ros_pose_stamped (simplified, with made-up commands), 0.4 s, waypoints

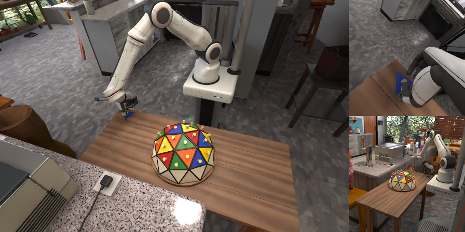R 358 -435 24, 0 -1 -100, -94 -34 0, 14, tips 24 42 154, 25 92 157, 9 62 105, -14 57 94, -31 56 84. Base. Camera 1008 186 789, -65 -29 -70, -36 93 -4
pose: {position: {x: 0.3576, y: -0.4349, z: 0.0244}, orientation: {x: 0.819, y: -0.574, z: 0.006, w: 0.005}}
gripper: {position: 0.0136}
thumb: {thumb_x: 0.0243, thumb_y: 0.0419, thumb_z: 0.1545}
index: {index_x: 0.0247, index_y: 0.0917, index_z: 0.1570}
middle: {middle_x: 0.0088, middle_y: 0.0618, middle_z: 0.1052}
ring: {ring_x: -0.0142, ring_y: 0.0574, ring_z: 0.0940}
little: {little_x: -0.0307, little_y: 0.0558, little_z: 0.0845}
base: {forward: 0.0000, left: 0.0000, turn_left: 0.000}

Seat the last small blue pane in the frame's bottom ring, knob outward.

pose: {position: {x: 0.3583, y: -0.4339, z: 0.0144}, orientation: {x: 0.819, y: -0.574, z: 0.007, w: 0.006}}
gripper: {position: 0.0107}
thumb: {thumb_x: 0.0243, thumb_y: 0.0449, thumb_z: 0.1545}
index: {index_x: 0.0247, index_y: 0.0887, index_z: 0.1560}
middle: {middle_x: 0.0089, middle_y: 0.0621, middle_z: 0.1059}
ring: {ring_x: -0.0143, ring_y: 0.0575, ring_z: 0.0933}
little: {little_x: -0.0303, little_y: 0.0558, little_z: 0.0846}
